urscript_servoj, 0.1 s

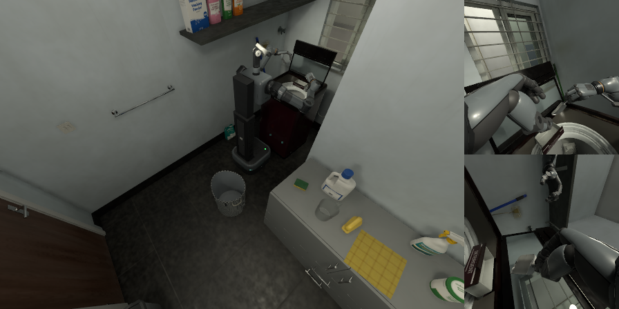R joints 19 71 -32 103 3 23 31, 635 -210 244, 79 38 -48, 5 74 67, 0, tips 17 37 123, 23 46 121, 6 57 124, -14 42 56. L joints 38 17 -7 128 49 -85 28, 539 15 381, 14 -59 -79, -77 44 -46, 43, tips 17 -18 124, 26 -77 125, 6 -78 125, -15 -79 121. Torso joints 693. Base. Camera -1087 -1054 1301, 36 49 -79, 75 -66 -8
servoj([0.3272, 1.2380, -0.5626, 1.7942, 0.0599, 0.4022, 0.5347]) # right
rq_move(255) # right
set_thumb([0.017, 0.037, 0.123]) # right
set_index([0.023, 0.046, 0.121]) # right
set_middle([0.006, 0.057, 0.124]) # right
set_ring([-0.014, 0.042, 0.056]) # right
servoj([0.6684, 0.2951, -0.1255, 2.2371, 0.8557, -1.4783, 0.4912]) # left
rq_move(141) # left
set_thumb([0.017, -0.018, 0.124]) # left
set_index([0.026, -0.077, 0.125]) # left
set_middle([0.006, -0.078, 0.125]) # left
set_ring([-0.015, -0.079, 0.121]) # left
set_torso([0.693])
set_base([0.000, 0.000, 0.0000])

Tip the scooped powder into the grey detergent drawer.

servoj([0.1689, 1.1941, -0.4031, 1.8661, 0.1218, 0.3090, 0.5319]) # right
set_thumb([0.024, 0.078, 0.099]) # right
set_index([0.023, 0.033, 0.113]) # right
set_middle([0.006, 0.029, 0.104]) # right
servoj([0.7943, 0.3340, -0.1679, 2.2327, 0.8509, -1.6621, 0.6516]) # left
rq_move(156) # left
set_thumb([0.017, -0.024, 0.122]) # left
set_index([0.026, -0.073, 0.124]) # left
set_middle([0.006, -0.076, 0.124]) # left
set_ring([-0.016, -0.076, 0.121]) # left
set_base([0.000, 0.000, 0.0003])
